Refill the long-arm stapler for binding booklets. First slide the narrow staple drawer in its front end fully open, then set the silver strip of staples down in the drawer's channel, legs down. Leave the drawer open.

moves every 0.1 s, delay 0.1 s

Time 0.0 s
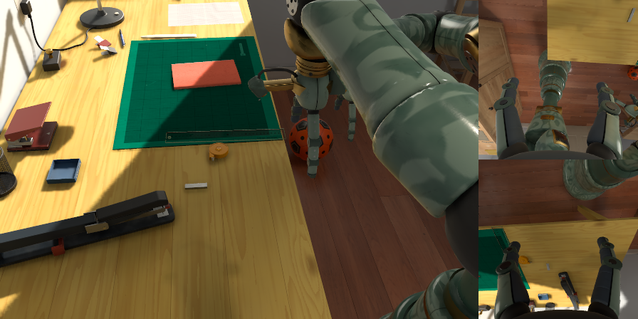C543 R550626417500600500509500400083t500451596i500549597e601596451 L518581347500600500491500600083t500550596i500451597e541548289

R501499499 L501499499
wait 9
Re499504499
Re499510496
Re499514494
R496501499500500501500t500508499i500490497 L502500499
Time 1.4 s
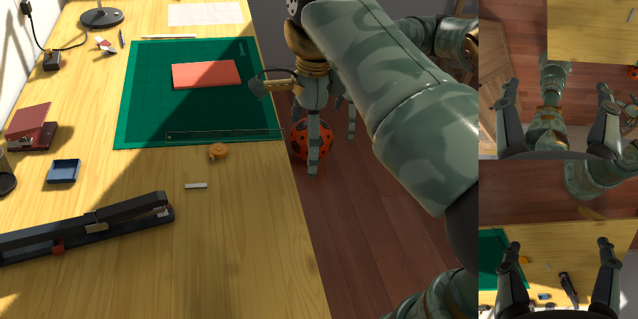C543 R550626417500600500509500400083t500450596i500549597e601599451 L518581347500600500491500600083t500550596i500451597e541548289

R487504498500499502500t500512496i500488496e488491505
R475507497499498504500t500511495i500489494e480480509
R464510495498497506500t500510492i500488490e471477508
R458511495498496507500t500513491i500489491e466482504
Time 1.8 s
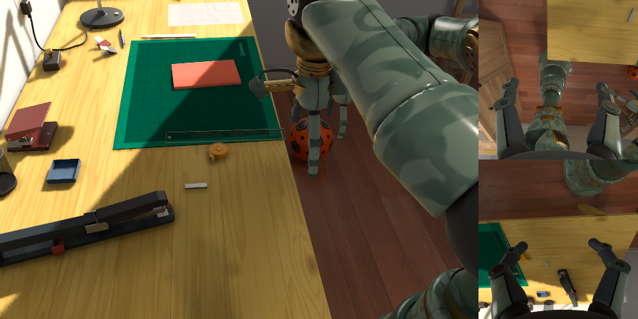C543 R542628416496600499511499401062t500463593i500536593e593594452 L518581347500600500491500600083t500550596i500451597e541548289

R457512496499496507500t500511493i500490494e467495498
R456513497499496507500t500508496i500491497e471515490
R455513495499496508500t500507498i500497499e472530482
R454513493499496508500i500495499
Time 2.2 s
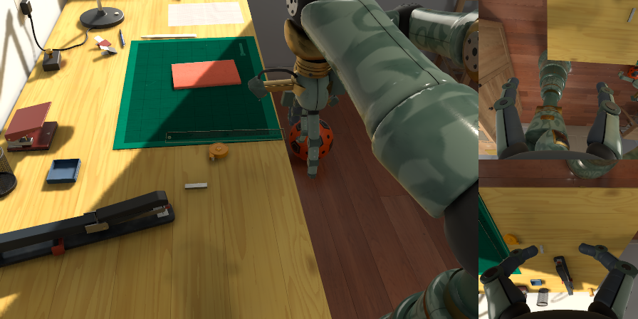C543 R522634415486599496517499401037t500475585i500523585e580599449 L518581347500600500491500600083t500550596i500451597e541548289

R454513494498496508500
R453513495498496508500
R453513495498496507500i500499500
R454513494499496507500
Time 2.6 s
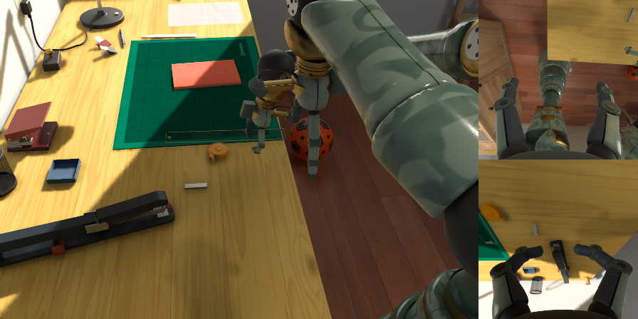C543 R500641413475596492523498403029t500480584i500520585e567608439 L518581347500600500491500600083t500550596i500451597e541548289

R454514494499496508500
R455513495498496508500
R458512496498496507500
R464510496499497506500
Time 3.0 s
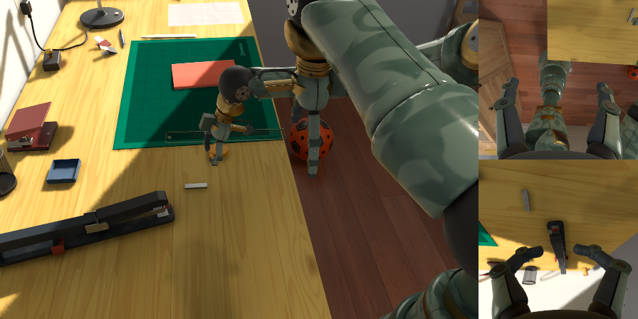C543 R482646411466593489529499404029t500480584i500520585e558610430 L518581347500600500491500600083t500550596i500451597e541548289

R474507497500498505500
R485504498500499503500
R495501499
hold
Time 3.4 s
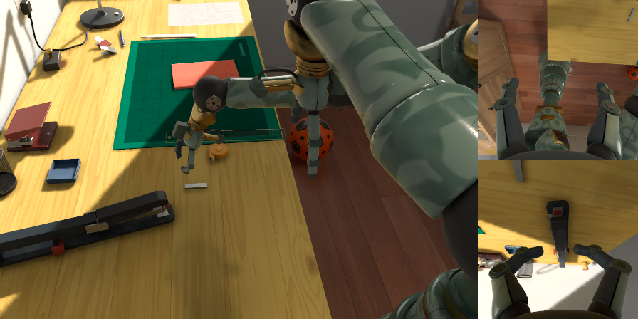C543 R469650410460591487533500405029t500480584i500520585e549609422 L518581347500600500491500600083t500550596i500451597e541548289

hold
R501499499
hold
R501503499e498504497 L501503499e498508500
R502510499e498511498 L501511499e496519500
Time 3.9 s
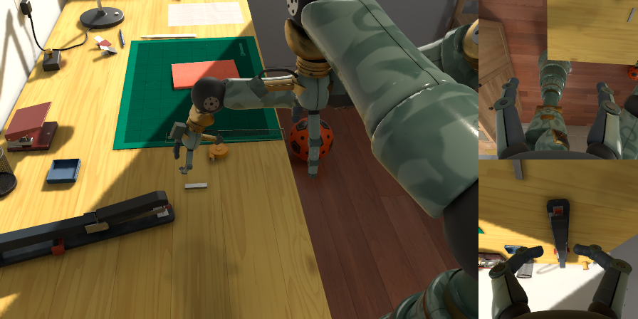C543 R468650410460591487532500405029t500480584i500520585e549610421 L518581347500600500491500600083t500550596i500451597e541549289

R502518499e498518499 L501519499e494528500
R501524500e498521499 L501524499e494532500
R501524500e498522499 L501524499e495531500
R502521499e498521499 L501522499e496528500
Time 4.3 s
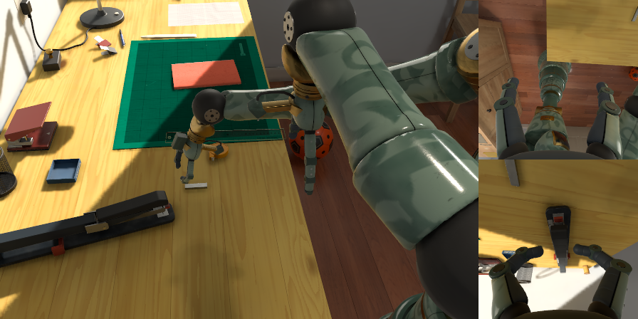C543 R469658410460591487532500405029t500480584i500520585e549617422 L518589347500600500491500600083t500550596i500451597e539559289

R502518499e498520500 L502518499e496524500
R502518499e497520500 L502518499e496524500
R501518499e497520500 L502519499e496525500
R501516500e497519501 L502517499e496525501
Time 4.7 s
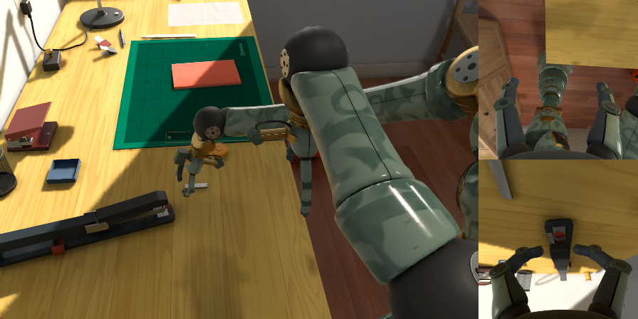C543 R469668410460591487532500405029t500480584i500520585e549626422 L518598347500600500491500600083t500550596i500451597e537570289

R501509500e498517503 L502510499e496521502
Le498511502
hold
R502498499
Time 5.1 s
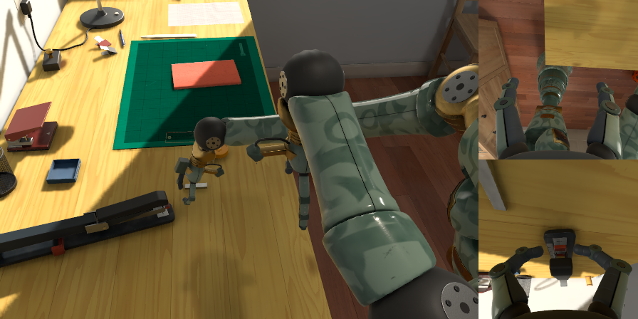C543 R468673410460591487532500405029t500480584i500520585e549633424 L518603347500600500491500600083t500550596i500451597e536578290

hold
hold
R496504497
R491508494500499500500
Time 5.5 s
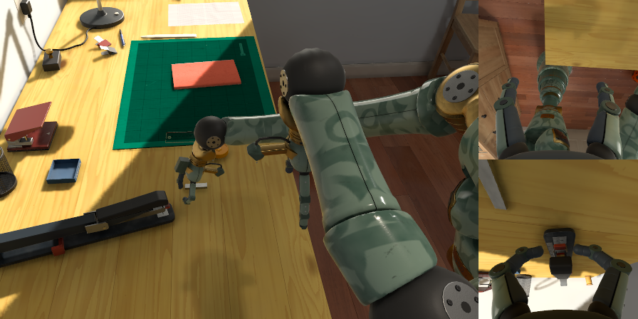C543 R469672410460591487532500405029t500480584i500520585e549633424 L518603347500600500491500600083t500550596i500451597e536578289

R488510493
R488510494
R490507495
R493504496
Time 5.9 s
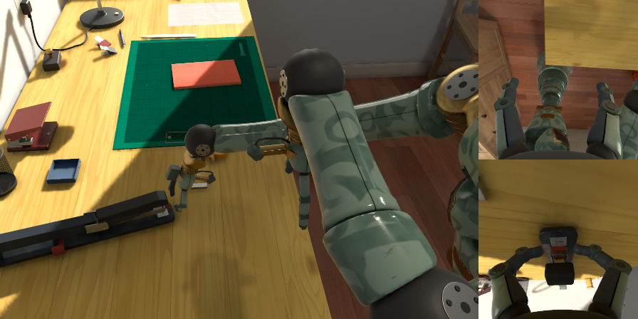C543 R463677408460591486533500406029t500480584i500520585e544632417 L518603347500600500491500600083t500550596i500451597e536578289

R494503497
R495501497
R498500497
hold
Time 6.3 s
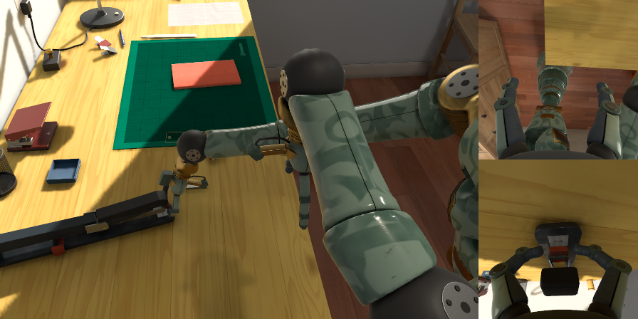C543 R460679407460591486533500406029t500480584i500520585e540630413 L518603347500600500491500600083t500550596i500451597e536578290

hold
Rt500504500i500495500
hold
Ri500495500
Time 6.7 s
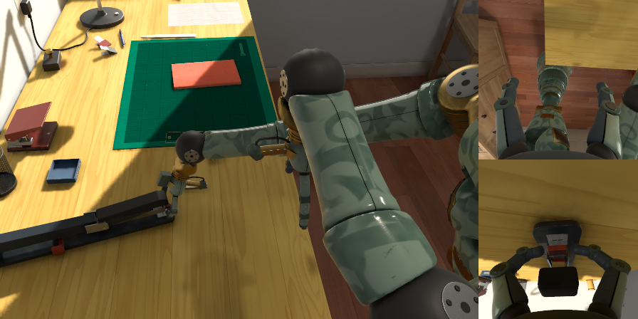C543 R459679407460591486533500406025t500482584i500518585e539629412 L518603347500600500491500600083t500550596i500451597e536578290

Rt500502500i500495500
Rt500502500i500495500
Rt500502500i500495500
Rt500503500i500495500
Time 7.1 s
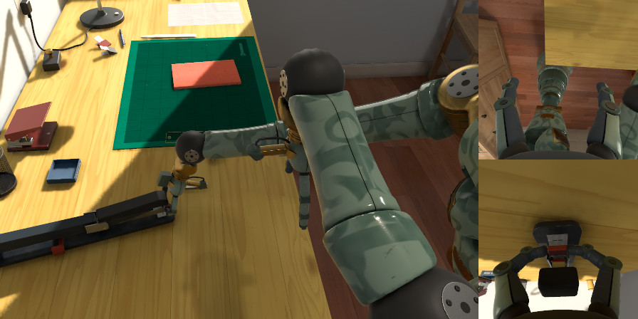C543 R459679407460591486533500406016t500485584i500512585e539629412 L518603347500600500491500600083t500550596i500451597e536578290

Rt500504500i500501500
Rt500501499i500497498
Rt500504497i500491495
Rt500505496i500488493
Rt500502499i500493497
Rt500502499
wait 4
R503497500
R504497500
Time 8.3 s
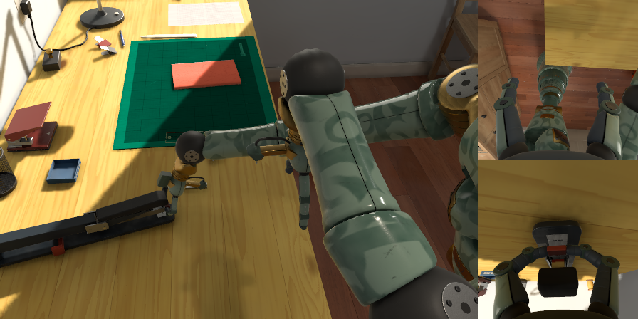C543 R459679407460591486533500406014t500486584i500511585e539629412 L518603347500600500491500600083t500550596i500451597e536578289

hold
Rt500504497i500492495
Rt500505497i500490494
Rt500506496i500489493
R505498500t500507496i500487492
R508498501t500508495i500487491
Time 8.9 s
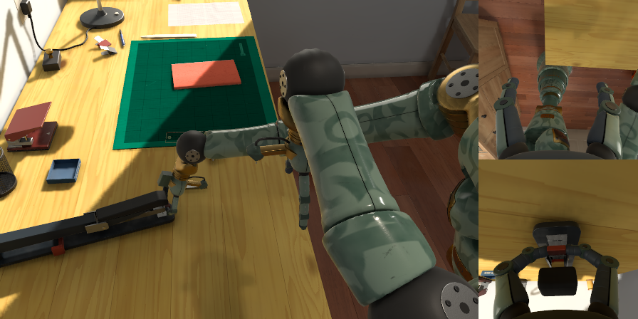C543 R460679407460591486533500406014t500486584i500511585e540630413 L518603347500600500491500600083t500550596i500451597e536578289

R514498504
R519498506t500509495i500486491
R524498507t500506497i500489494
R528498509t500506498i500491496
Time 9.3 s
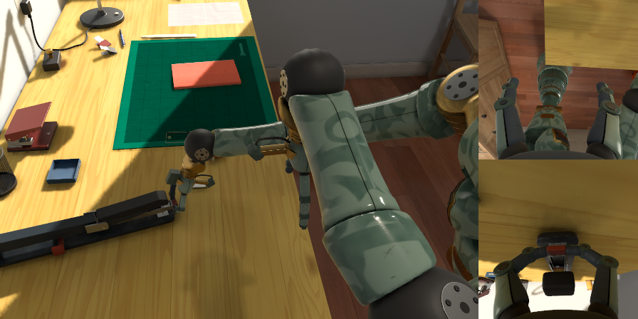C543 R466679409460591486533500406013t500486584i500511585e548634421 L518603347500600500491500600083t500550596i500451597e536578289

R530498510t500505498i500492496
R530498510
R525498508
R518498505
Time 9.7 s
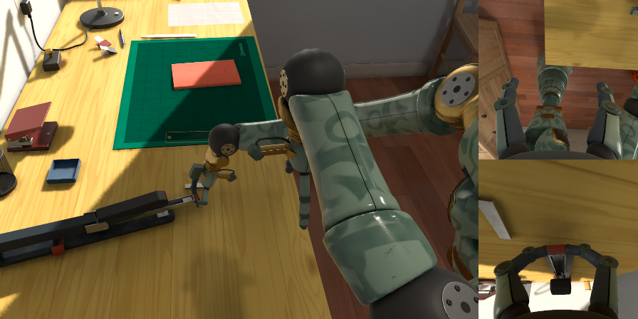C543 R478679413460591486533500406014t500486585i500511585e559636431 L518603347500600500491500600083t500550596i500451597e536578289

R513499503
R510499502
R506498501
R504498501t500506496i500490494
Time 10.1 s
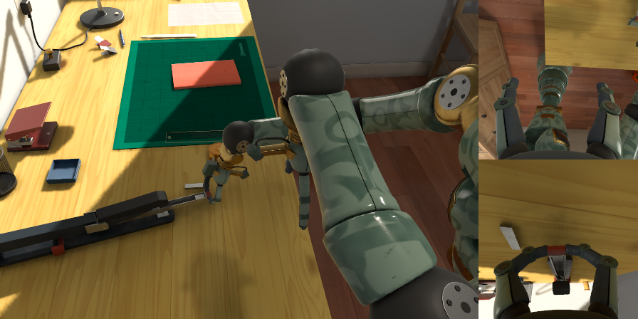C543 R483679415460591486533500406013t500486585i500511585e562636433 L518603347500600500491500600083t500550596i500451597e536578289

Rt500507496i500489493
Rt500508495i500488492
Rt500509495i500487491
Rt500510494i500485490
hold
hold
R501499499
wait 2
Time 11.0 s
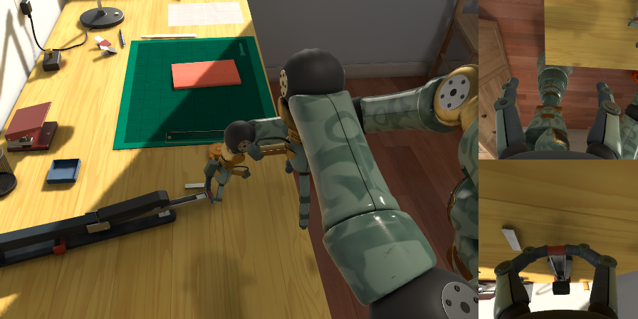C543 R483679415460591486533500406012t500487585i500510585e563635433 L518603347500600500491500600083t500550596i500451597e536578289

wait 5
Rt500508495i500487492
Rt500504498i500494497
Rt500499500i500501500
Rt500497500i500503500
Rt500495500i500504500
Rt500495499i500507499
Rt500498499i500505499
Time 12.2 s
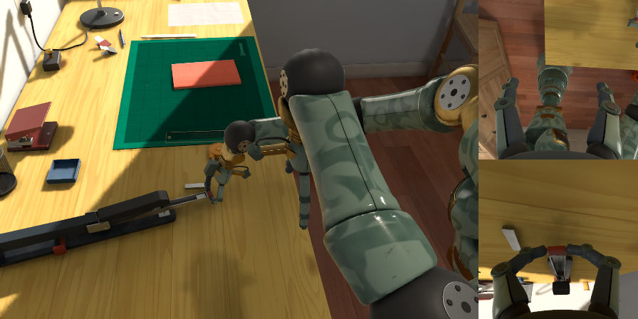C543 R483679415460591486533500406022t500482585i500514585e563635433 L518603347500600500491500600083t500550596i500451597e536578289

Rt500501500
R501498499i500501500
R502491501
R503483503
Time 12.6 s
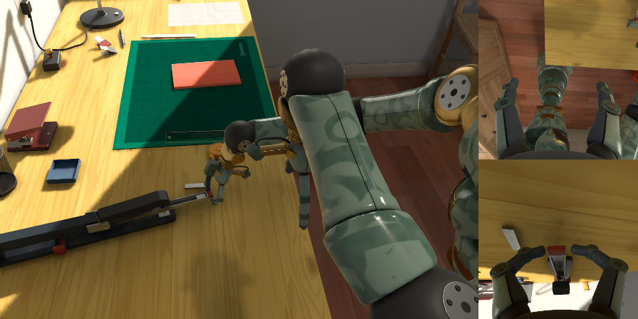C543 R483678415460591486533500406024t500482584i500518585e563635433 L518603347500600500491500600083t500550596i500451597e536578289

R499485512500505500500
R493492522499511500500
R491498525500514500500
R492503524500513501500
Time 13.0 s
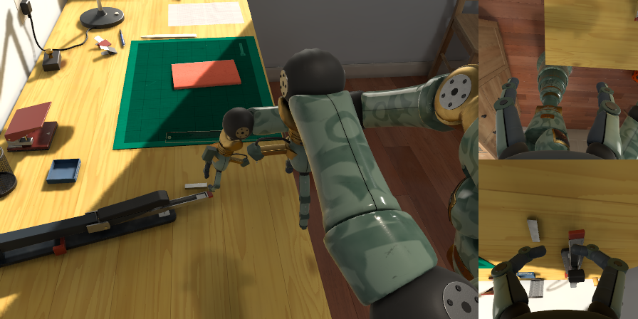C543 R481674423459591491520500402024t500482585i500518585e562633435 L518603347500600500491500600083t500550596i500451597e536578289

R494509518500510501500
R497512510500506500500
R499508503
R501502500
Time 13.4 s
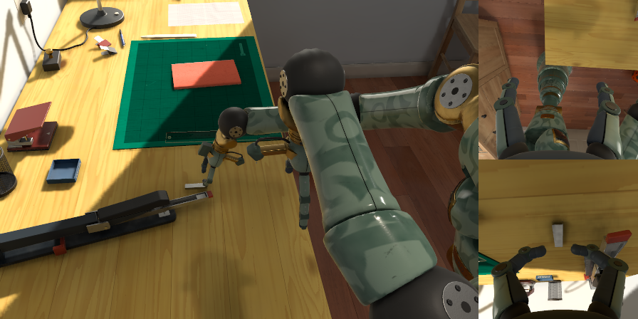C543 R479678429458591495510499401024t500482585i500518585e561633434 L518603347500600500491500600083t500550596i500451597e536578289

hold
hold
R501499500
hold
hold
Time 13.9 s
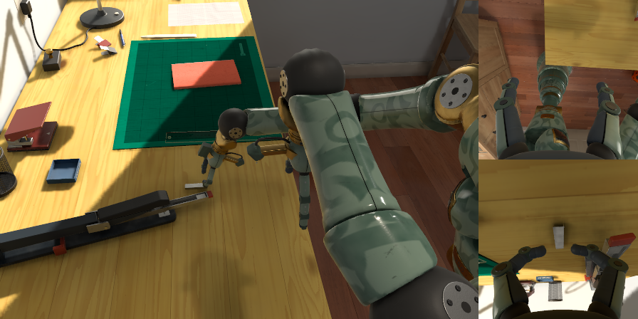C543 R479678429458591495510499401024t500482585i500518585e560634434 L518603347500600500491500600083t500550596i500451597e536578289

hold
hold
hold
R501499498
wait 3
R497505499500501500500
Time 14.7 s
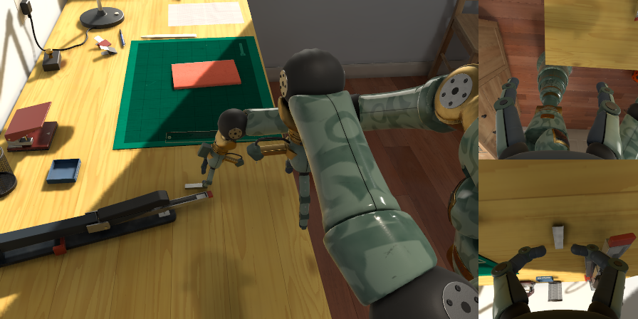C543 R479678429458591495510499401024t500482585i500518585e560634433 L518603347500600500491500600083t500550596i500451597e536578289

R494510499500502500500
R495511499
R497508500
R500507499
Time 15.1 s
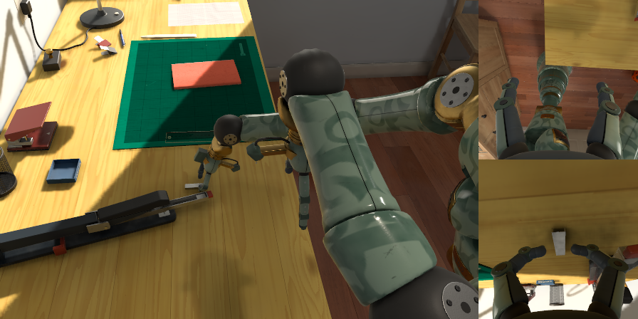C543 R476683429458591496509499400024t500482585i500518585e558635431 L518603347500600500491500600083t500550596i500451597e536578289

R501506499
hold
R501500499
Rt500504500i500495500
hold
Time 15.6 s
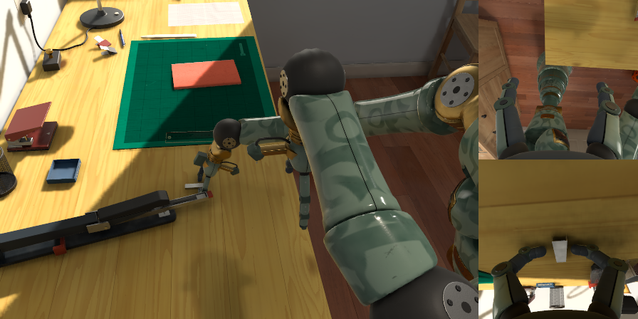C543 R476685429458591496509499400024t500483584i500518585e557635429 L518603347500600500491500600083t500550596i500451597e536578289

Ri500495500
Rt500503500i500495500
Ri500495500
Rt500502500i500495500
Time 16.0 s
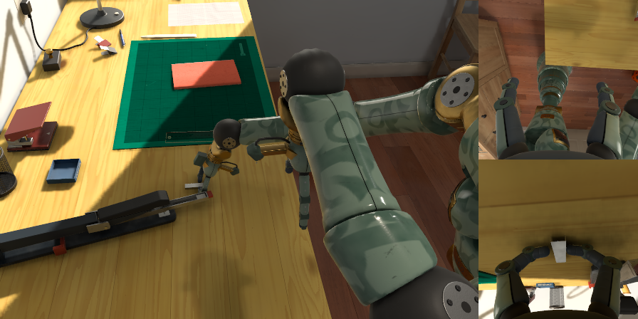C543 R476685429458591496509499400013t500487584i500512584e557635429 L518603347500600500491500600083t500550596i500451597e536578289

Rt500503500i500495500
Rt500499500i500499500
Rt500502499i500496498
Rt500502498i500495496
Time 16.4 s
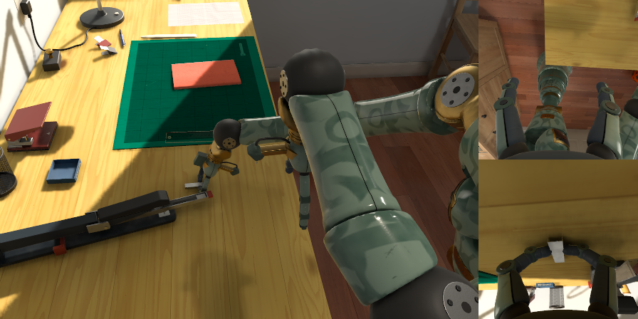C543 R476685429458591496509499400010t500488584i500509585e557635429 L518603347500600500491500600083t500550596i500451597e536578289

Rt500504498i500494497
Rt500503500i500496499
Rt500502500i500497499
hold
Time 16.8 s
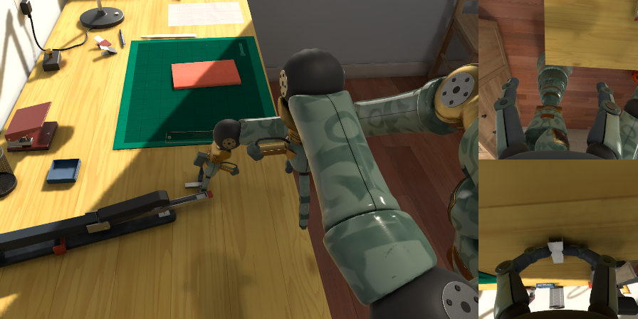C543 R476685429458591496509499400009t500488583i500508584e557635429 L518603347500600500491500600083t500550596i500451597e536578289

hold
R502494499
R503488499
R506481500
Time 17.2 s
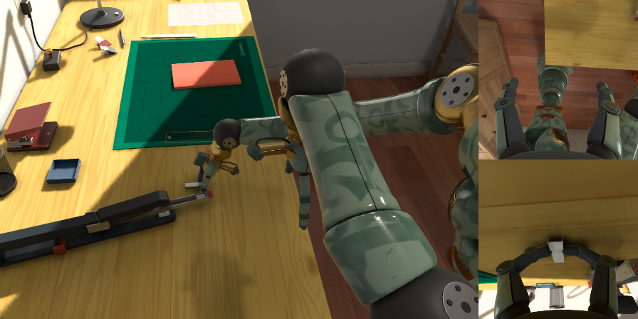C543 R476684429458591496509499400009t500488584i500509584e558635430 L518603347500600500491500600083t500550596i500451597e536578289

R508477500
R509479499
R508482499
R505489500
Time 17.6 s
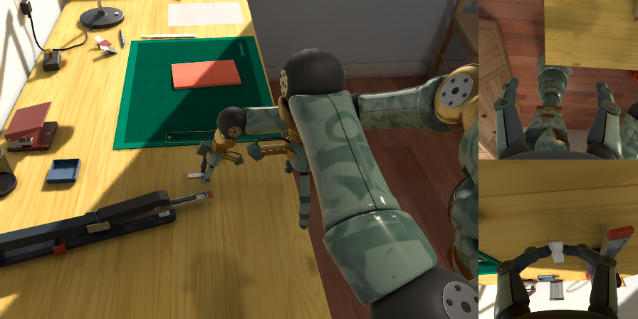C543 R479676429458591496509499400009t500488584i500509584e560633434 L518603347500600500491500600083t500550596i500451597e536578289

hold
hold
hold
hold
R497497494501498498500
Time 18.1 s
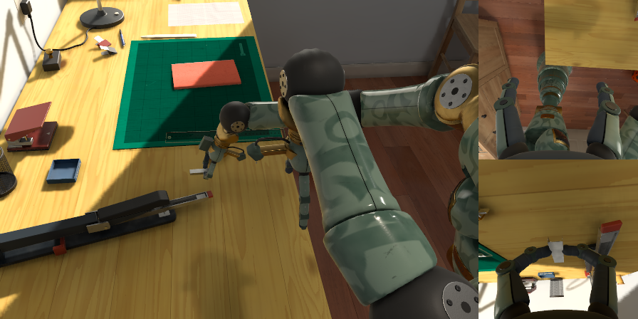C543 R480674429458591496509499400009t500488584i500509584e561632435 L518603347500600500491500600083t500550596i500451597e536578289

R493496489501495495500
R488495484502492492500
R486494481502490490500
R486493480502489490500
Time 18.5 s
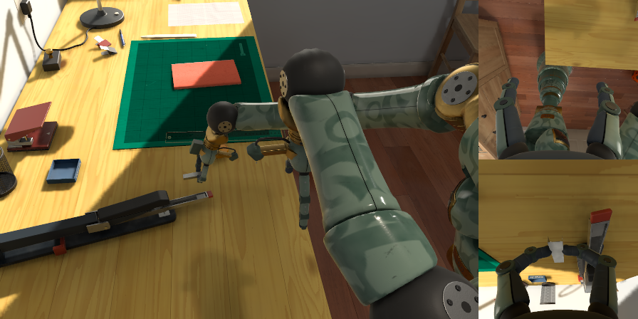C543 R475672423469595494519500402009t500488584i500509584e552630429 L518603347500600500491500600083t500550596i500451597e536578289

R489494480502490490500
R494496479501493493500
R499498478501496497500
R502500482501498498500
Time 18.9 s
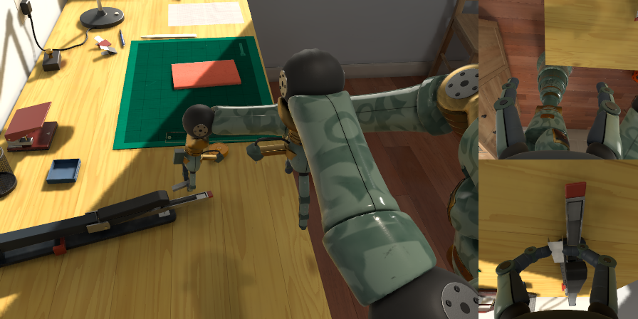C543 R471671414480598493530499405009t500488584i500509584e543628421 L518603347500600500491500600083t500550596i500451597e536578289

R502501486
R501502491
R501503496
R500503498500500500500
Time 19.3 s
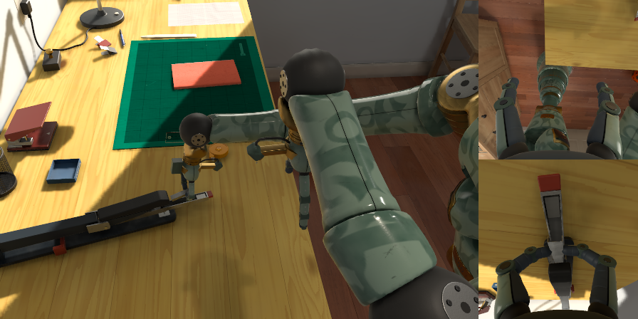C543 R471672410481598493531499405009t500488584i500509584e543628419 L518603347500600500491500600083t500550596i500451597e536578289

R500503499
R500501499
hold
hold
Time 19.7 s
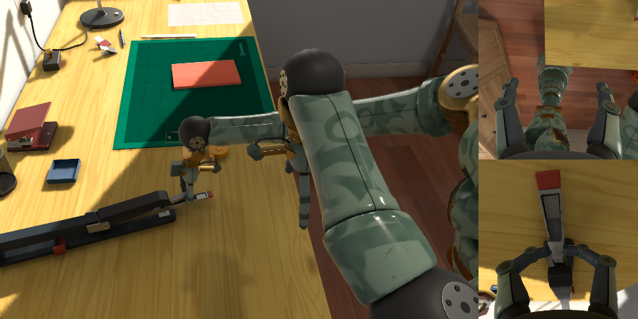C543 R470673410481598493531499405009t500488584i500509584e542628418 L518603347500600500491500600083t500550596i500451597e536578289

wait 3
R502499499
hold
hold
R501499500501499499500
R501500500
R501501499
R501502499
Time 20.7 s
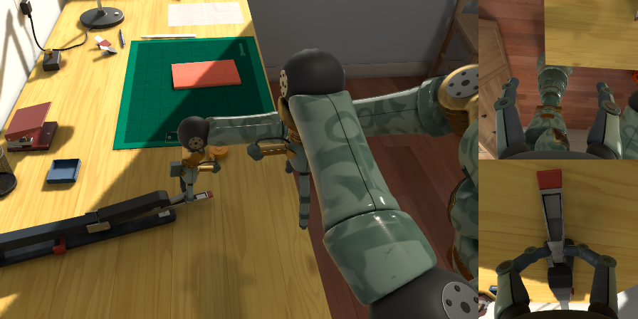C543 R470674410482598493532499405009t500488584i500509584e541628418 L518603347500600500491500600083t500550596i500451597e536578289

R502502500
R502502500
R502502499
R501502499
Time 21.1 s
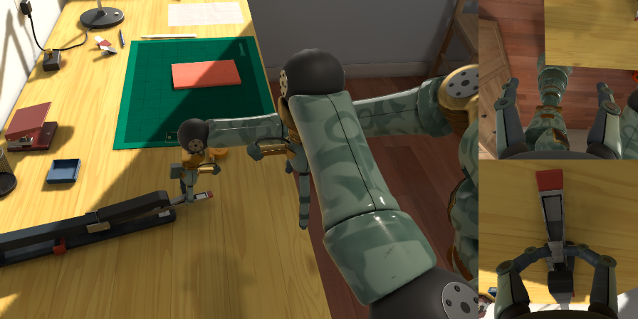C543 R470675410482598493532499405009t500488584i500509584e541628417 L518603347500600500491500600083t500550596i500451597e536578289

R501502499
R502501499
R502500499
hold
